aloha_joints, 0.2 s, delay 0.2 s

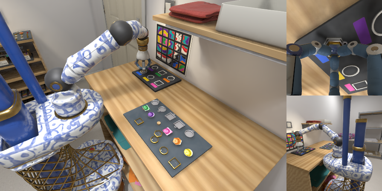R joints -156 -57 -117 86 -53 70 107, 574 118 28, 1 0 -100, 50 -87 0, 13, tips 0 -14 131, 12 8 131, -12 8 131. Torso joints 438. Base. Camera 65 -678 556, 42 66 -63, 84 -55 -2
[-2.720, -0.994, -2.042, 1.498, -0.921, 1.219, 1.867, 0.09, 0.000, -0.014, 0.131, 0.012, 0.008, 0.131, -0.012, 0.008, 0.131, 0.438, 0.000, 0.000, 0.000]

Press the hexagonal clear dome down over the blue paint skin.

[-2.704, -0.978, -2.029, 1.497, -0.904, 1.240, 1.856, 0.09, 0.000, -0.015, 0.131, 0.013, 0.008, 0.131, -0.013, 0.008, 0.130, 0.437, 0.000, 0.000, 0.000]
